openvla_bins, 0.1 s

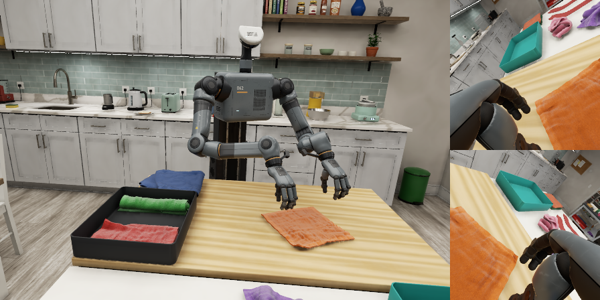R 223 195 1058, -3 96 26, 41 25 -87, 49, tips 16 14 124, 27 80 125, 6 80 125, -16 80 121. L 433 174 1144, 0 97 26, -41 -24 88, 49, tips 16 -14 124, 27 -80 125, 6 -80 125, -16 -80 121. Base. Camera 1388, 3 -96 -28

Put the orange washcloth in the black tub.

128 134 131 128 130 129 132 128 128 128 128 128 128 128 128 128 128 128 128 127 135 129 128 130 128 131 128 128 128 128 128 128 128 128 128 128 128 128 128 128 128
